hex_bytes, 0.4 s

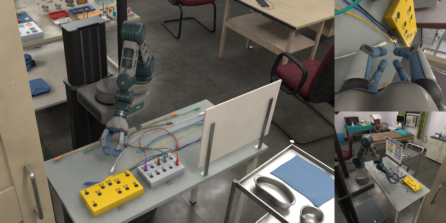R -190 1214 1312, -18 64 -75, -79 -54 -28, 30, tips 0 -25 158, 24 0 158, 0 24 158, -24 0 157. Base. Camera 1289, 3 60 80, 100 -5 0

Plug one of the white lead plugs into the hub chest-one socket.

8417D38D9800800800D0C800800800800800800800800800800800800800800800
